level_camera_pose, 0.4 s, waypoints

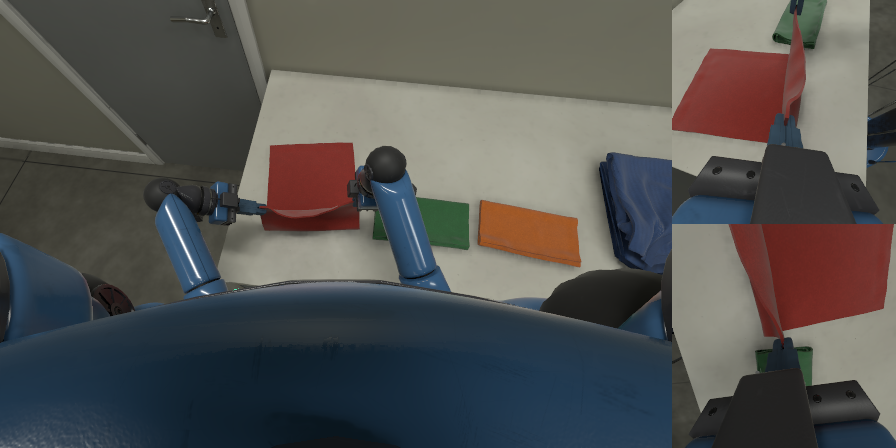R 59 700 334, -15 98 14, -4 -15 99, 3. L -199 714 317, 76 64 13, 4 15 -99, 3. Base. Head 0 69. Camera 1653, 0 93 36, 100 0 0
R515675333485598514496485599003 L450678329576564513504515401003 B500500500 E500500

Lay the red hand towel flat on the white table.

R514687349486598488495511599002 L450689343577564496504489401003
